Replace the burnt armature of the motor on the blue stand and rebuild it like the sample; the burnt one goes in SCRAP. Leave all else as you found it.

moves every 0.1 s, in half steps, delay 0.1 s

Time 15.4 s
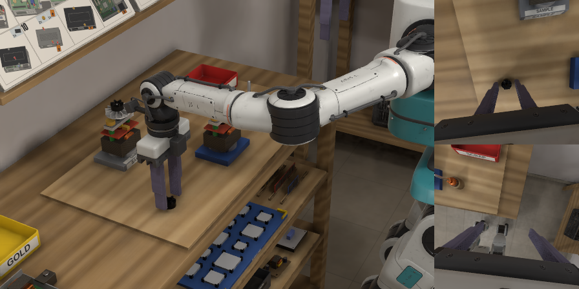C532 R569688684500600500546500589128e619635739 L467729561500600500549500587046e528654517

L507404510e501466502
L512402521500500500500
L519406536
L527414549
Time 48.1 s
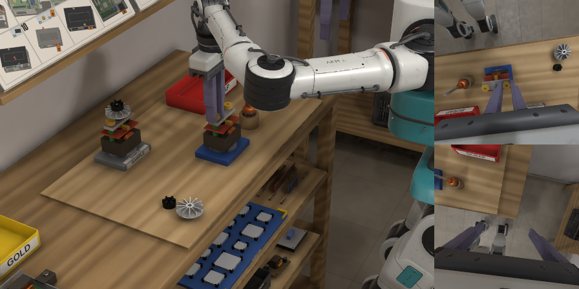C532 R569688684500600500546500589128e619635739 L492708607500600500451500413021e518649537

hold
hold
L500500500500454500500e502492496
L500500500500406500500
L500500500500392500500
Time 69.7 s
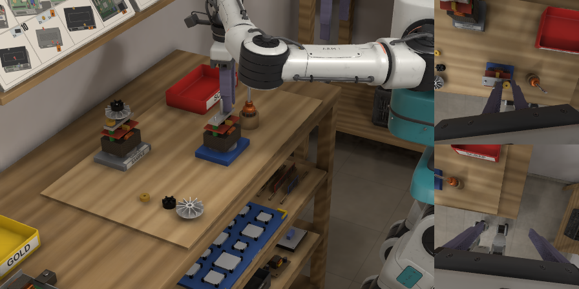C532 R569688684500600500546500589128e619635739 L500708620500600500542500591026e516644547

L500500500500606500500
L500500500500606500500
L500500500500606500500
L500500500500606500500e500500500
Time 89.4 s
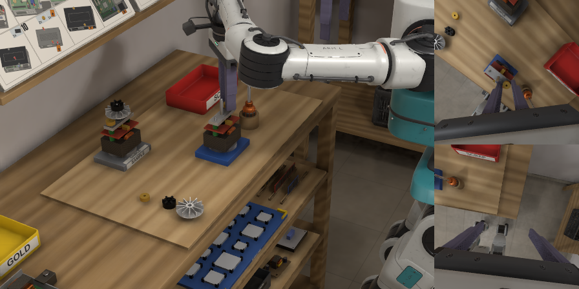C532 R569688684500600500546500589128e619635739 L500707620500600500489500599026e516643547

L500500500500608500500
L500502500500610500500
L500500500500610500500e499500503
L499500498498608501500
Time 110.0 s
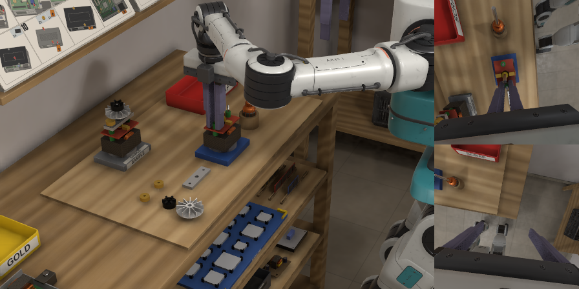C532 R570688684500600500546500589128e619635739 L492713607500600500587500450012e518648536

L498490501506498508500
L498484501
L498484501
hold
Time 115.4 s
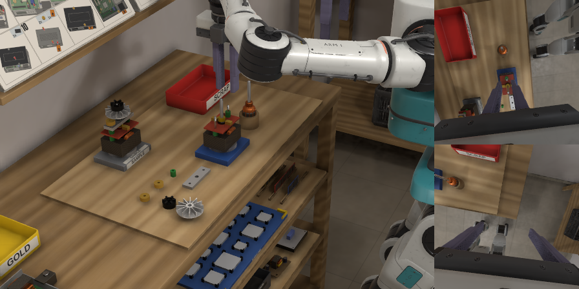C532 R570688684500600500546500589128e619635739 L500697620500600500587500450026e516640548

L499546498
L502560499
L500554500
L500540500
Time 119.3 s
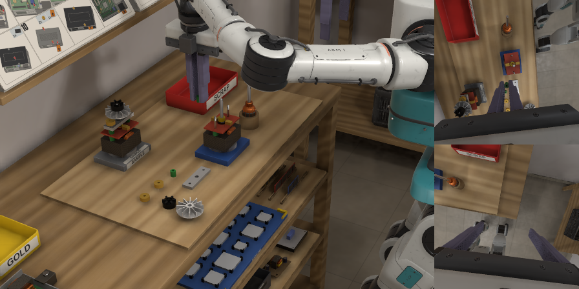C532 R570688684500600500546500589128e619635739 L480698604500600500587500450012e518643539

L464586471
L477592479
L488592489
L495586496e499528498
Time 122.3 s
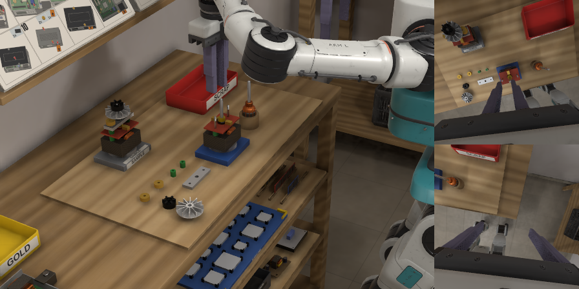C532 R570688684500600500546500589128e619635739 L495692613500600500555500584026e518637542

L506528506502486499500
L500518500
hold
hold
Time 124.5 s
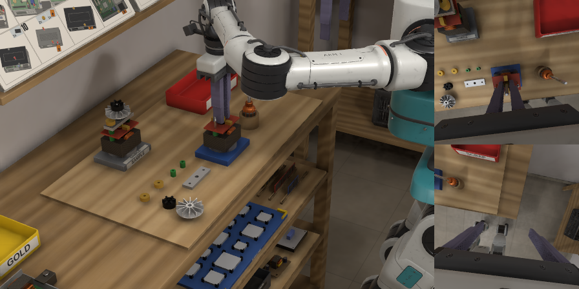C532 R570688684500600500546500589128e619635739 L496712614500600500550500587016e517646542

hold
hold
L500500500500500500504
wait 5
L500488500
L500472500
L500456500e503476501
L500446500
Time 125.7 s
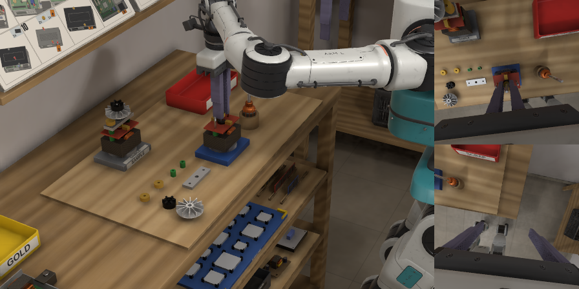C532 R570688684500600500546500589128e619635739 L496707614500600500550500587016e517643542

L500440500
L497442499
L486452497
L472464490
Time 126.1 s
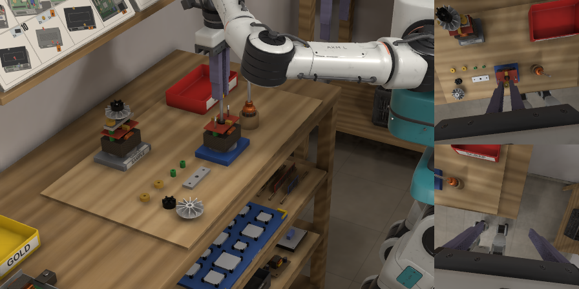C532 R570688684500600500546500589128e619635739 L495695613500600500550500587016e518639543

L445482481
L422502472
L411524467
L413538469e497512509
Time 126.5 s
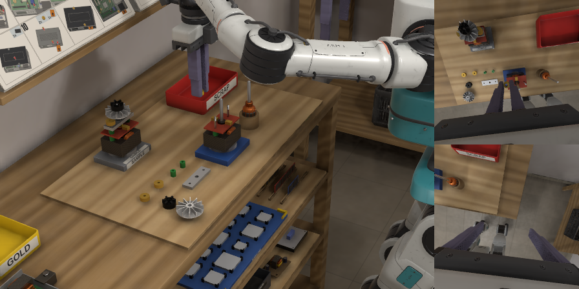C532 R569688684500600500546500589128e619635739 L479694608501600500550500587016e517640544

L422554472e494516513
L432570477
L447586482
L463594488
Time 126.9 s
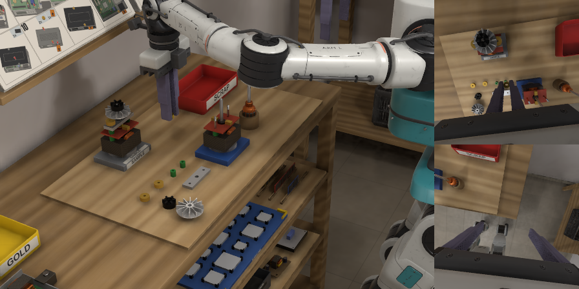C532 R569688684500600500546500589128e619635739 L465709602501600500550500587016e516645548

L480596494
L491592497
L496572498e500526500
L500550500e502514499
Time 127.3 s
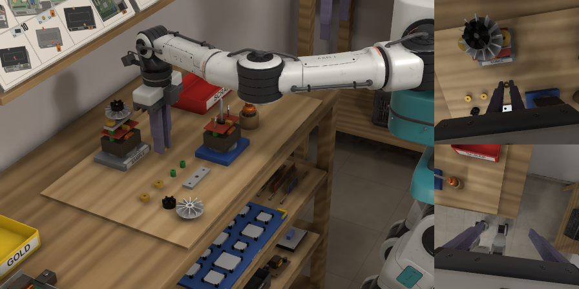C532 R569688684500600500546500589128e619635739 L462728601500600499550501587016e515654549

L501532502
L501524502500500500510
L500514500
hold
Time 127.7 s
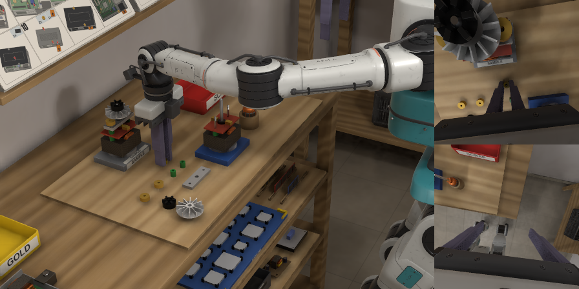C532 R569688684500600500546500589128e619635739 L462734601500600500550500587016e515656550

hold
hold
hold
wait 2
L500488500
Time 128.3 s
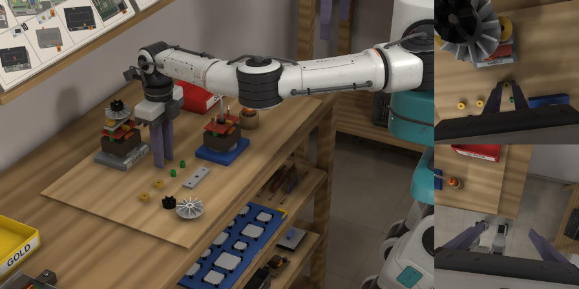C532 R570688684500600500546500589128e619635739 L462734601500600500550500587026e515656550

L500472500
L500450500500508500500
L500432500500520500540
L504416502500538500500
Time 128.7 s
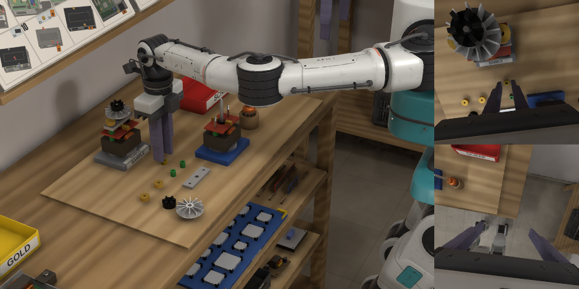C532 R569688684500600500546500589128e619635739 L462726601500600500554500584026e515652549

L509408503500556500500
L519406507500568500500e504454495
L531412511499574498500
L549422516499578498500
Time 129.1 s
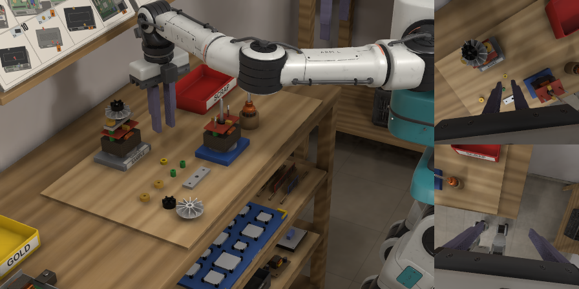C532 R570688684500600500546500589128e619635739 L465705603499600500585501553026e516643547

L563434523499580498500
L576450529499578498500
L585466530499574498500e506486487
L584482529500564500500e503488491
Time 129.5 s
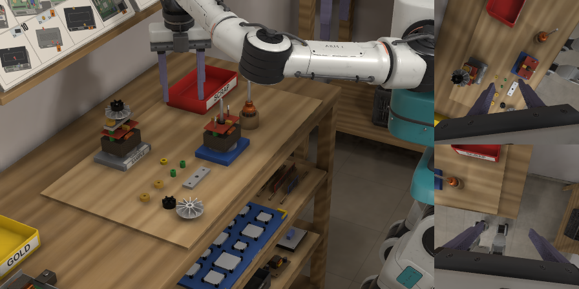C532 R570688684500600500546500589128e619635739 L480692608499600500600501495066e517639544

L578494528501554497500e503496493
L559508521501544497500e501502497
L536520515501534497500
L516528506501520497500
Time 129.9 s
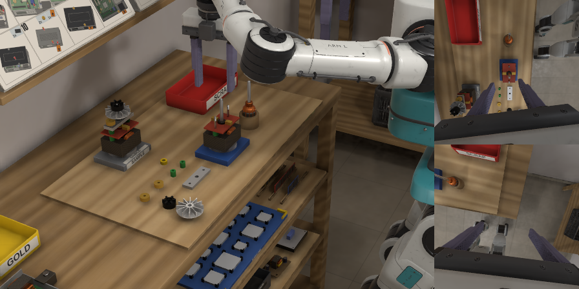C532 R570688684500600500546500589128e619635739 L495692613499600500590500457066e518639543

L506526501500510500500
L500516500
hold
hold
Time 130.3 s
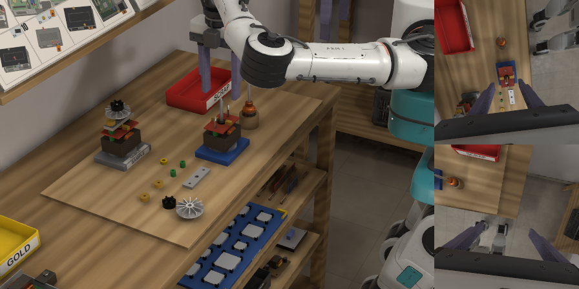C532 R569688684500600500546500589128e619635739 L496696614500600500587500450066e517640543

L500500500
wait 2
L500514500
L502530499502500499500
L502550499
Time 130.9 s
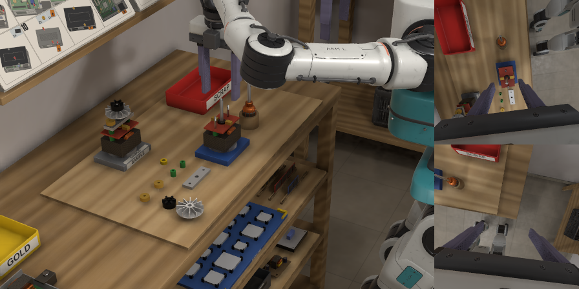C532 R570688684500600500546500589128e619635739 L496698614500600500587500450066e517642542

L500566500
L500562500
L499548498
L500534500
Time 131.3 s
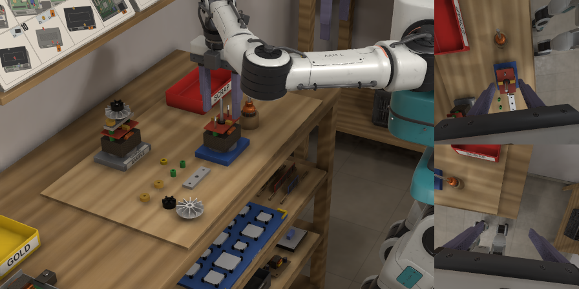C532 R569688684500600500546500589128e619635739 L496711614500600500587500450066e517648541

L500526500
L500514500
hold
hold
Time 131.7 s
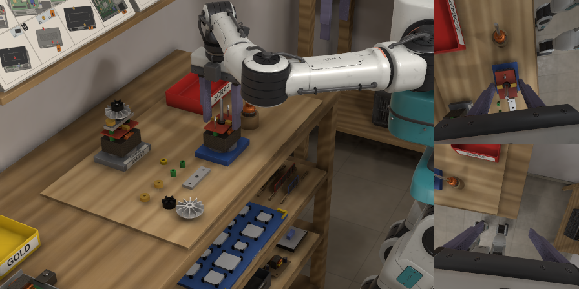C532 R570688684500600500546500589128e619635739 L496716613500600500587500450066e517649541

L500498500500500500475
hold
hold
hold
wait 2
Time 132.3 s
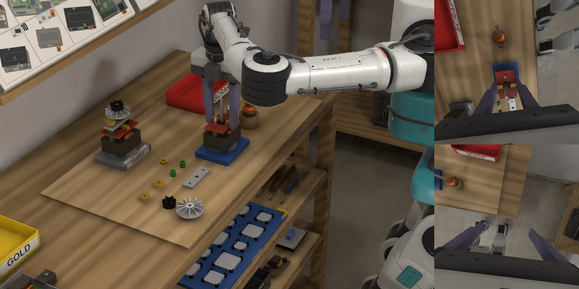C532 R569688684500600500546500589128e619635739 L496715613500600500587500450051e517649541

hold
L500492500499500503500
L500486500497500507500e501482502
L497480499495500515500e501478502
L497478499496500519500
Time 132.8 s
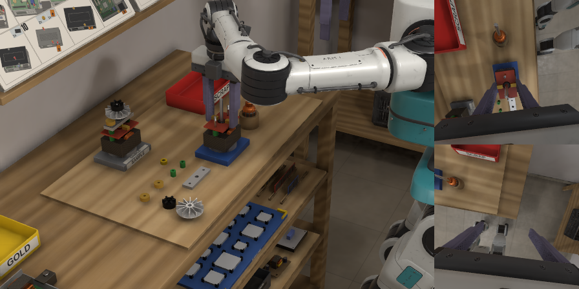C532 R569688684500600500546500589128e619635739 L496714613496600499587503450052e517647541

L497476499496500512500
L497480499498500504500
L497490499
L497496499
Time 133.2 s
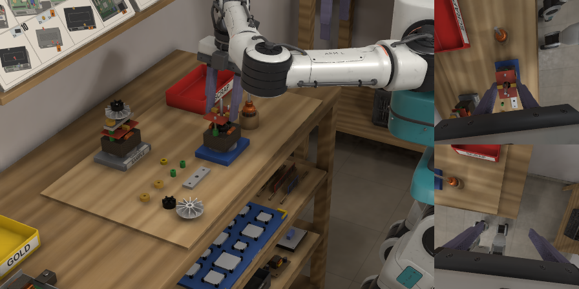C532 R570688684500600500546500589128e619635739 L496709613489599497586508450052e517645542

hold
hold
L500486500504500488500
L502474499506500477500
L503464501505500482500
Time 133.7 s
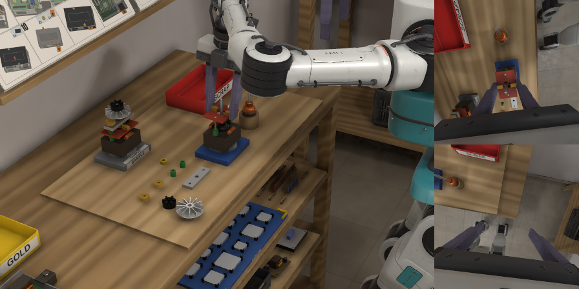C532 R570688684500600500546500589128e619635739 L496707613495600499587503450052e517644542

L501460502
L501456502
L501460497
L498462487
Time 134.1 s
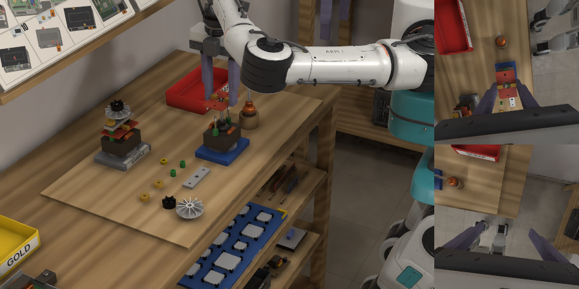C532 R570688684500600500546500589128e619635739 L496698613500600500587500450052e517641542

L499466469
L500484442
L498502417e525504429
L497520404
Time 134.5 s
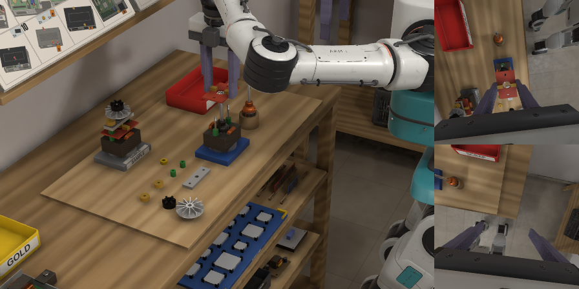C532 R570688684500600500546500589128e619635739 L496693604500600500587500450052e521641532

L497534404
L498552413
L498566425
L500582442
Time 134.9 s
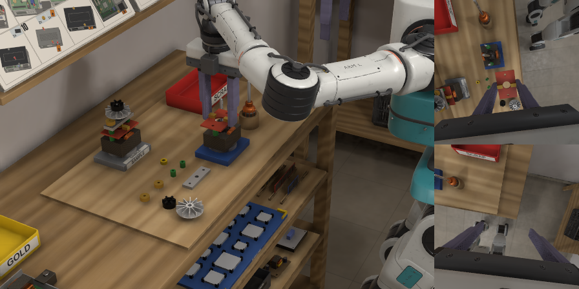C532 R570688684500600500546500589128e619635739 L495702584500600500587500450052e529647516

L500592460
L500594474
L498590487
L498572494e499510498
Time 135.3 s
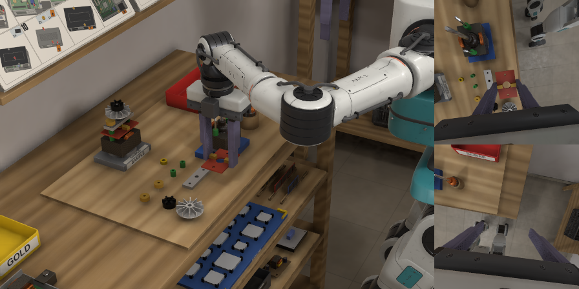C532 R569688684500600500546500589128e619635739 L495722576500600500587499450052e533653511

L499552498
L501534502
L501524502500500500515
L500512500
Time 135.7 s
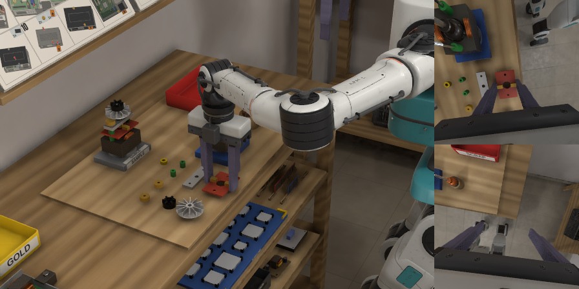C532 R570688684500600500546500589128e619635739 L495733575500600500587500450052e533654511

hold
L500500500
hold
hold
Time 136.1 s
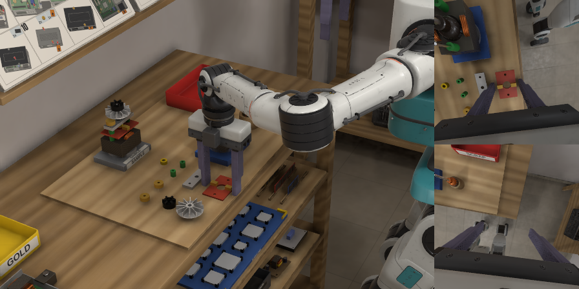C532 R569688684500600500546500589128e619635739 L495734575500600500587500450067e533654511

L500488500
L500472500500498500500
L501452502503492498500
L502438506509484496462
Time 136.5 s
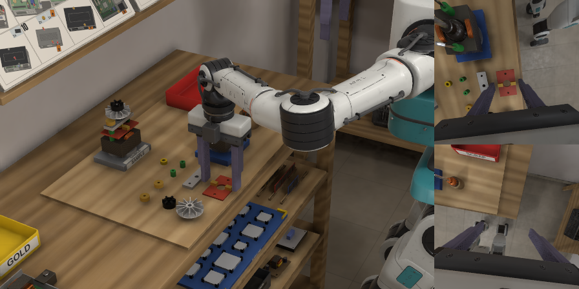C532 R569688684500600500546500589128e619635739 L495728575501600501588500452067e533653511

L504424514521466491500
L507414524531450489500
L508410533539440491500
L509412542542434494500
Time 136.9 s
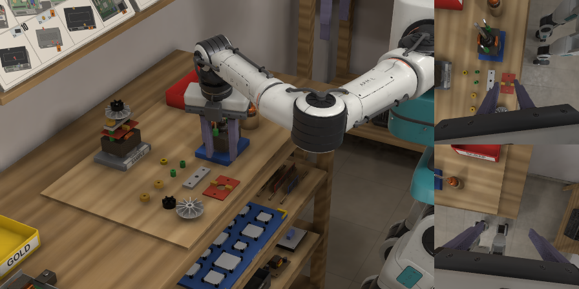C532 R569688684500600500546500589128e619635739 L497710580503597524599501486029e539651504

L511422553543432500500
L516438564544432505500
L517456570543436510500
L517468573538440514500
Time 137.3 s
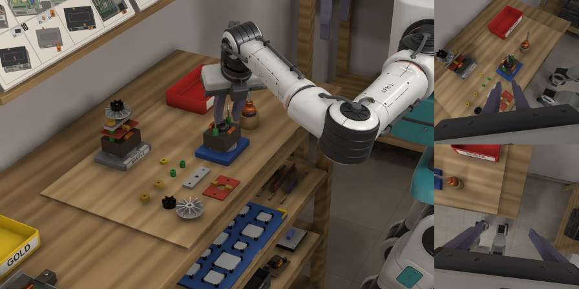C532 R570688684500600500546500589128e619635739 L500696594479584550593501537029e550651496

L513480568530448513500
L510492558525460512500
L500504543515476509500
L493512526507488503500
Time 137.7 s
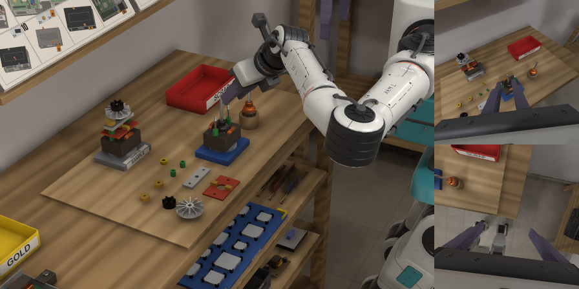C532 R570688684500600500546500589128e619635739 L502694607455571554578501563029e548652497

L492510513
hold
hold
hold
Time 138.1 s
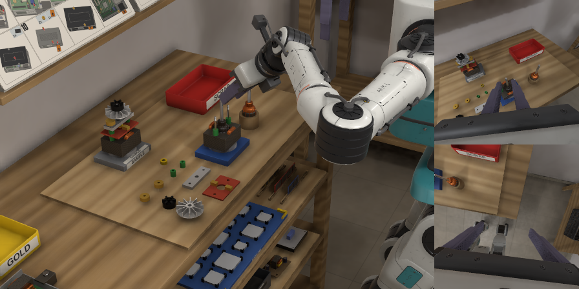C532 R570688684500600500546500589128e619635739 L501695608454571554576500565029e546652499

hold
hold
L496508505
L491514511501500502500
L487520516
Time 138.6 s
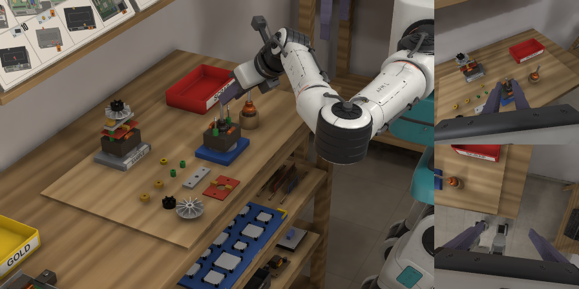C532 R570688684500600500546500589128e619635739 L500696609454571554576500565029e545652499

L486524519
Re500500500 L486524519e478496517
L485522517
L487518516
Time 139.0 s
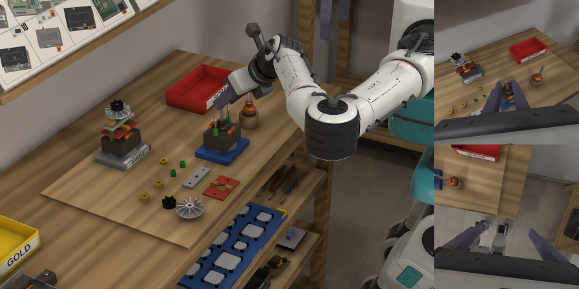C532 R569688684500600500546500589128e619635739 L496701613454570554576500565029e541652503

L491516511
L494508506
hold
hold
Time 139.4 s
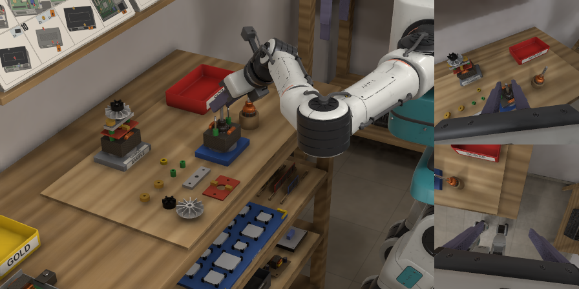C532 R570688684500600500546500589128e619635739 L495704615454570554576500565029e539653505

L500500500500500500472
hold
hold
hold
hold
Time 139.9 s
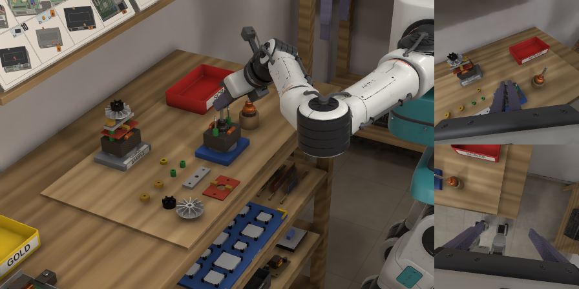C532 R570688684500600500546500589128e619635739 L495704615454570554576500565007e539653505

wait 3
L500486500
L500470500
L500448500
L500432500
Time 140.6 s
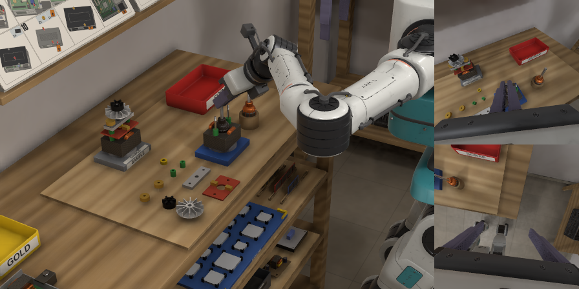C532 R569688684500600500546500589128e619635739 L495700615454571554576500565007e539651505

L500426500
L500428500
L500430500
L499438503503498498500
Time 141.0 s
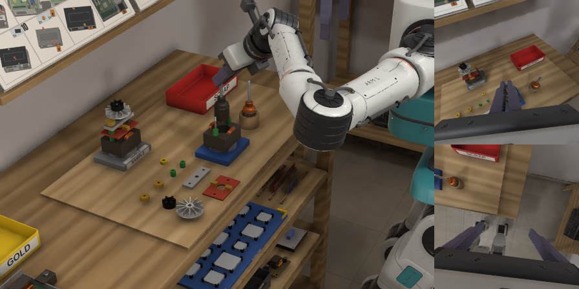C532 R569688684500600500546500589128e619635739 L495684615455571554576500565007e538648506

L496460512509490489500
L495484522517482479500
L494500530523474470500
L491506534526470464500
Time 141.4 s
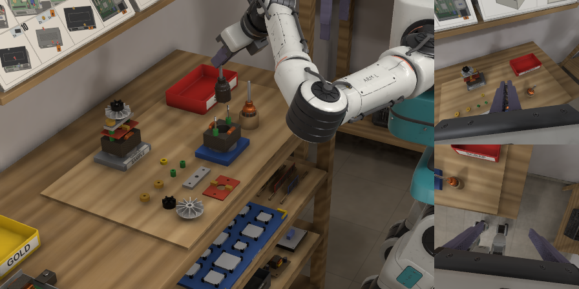C532 R569688684500600500546500589128e619635739 L494677618458571556569485571007e535647509

L492508539529468460500e483494521
L492508539527466458500
L493508536525466457500
L493510536523466459500
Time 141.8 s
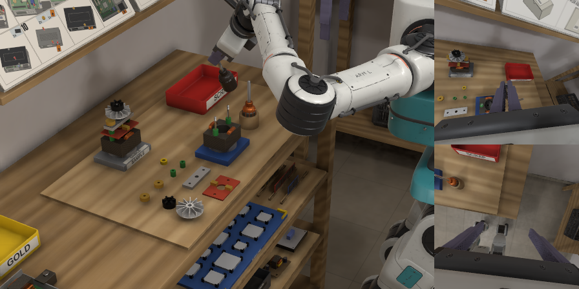C532 R569688684500600500546500589128e619635739 L492679627466571561539452578007e530646514

L491508537522466457500
L491508537521468455500
L491510537518468455500
L492512539518468455500
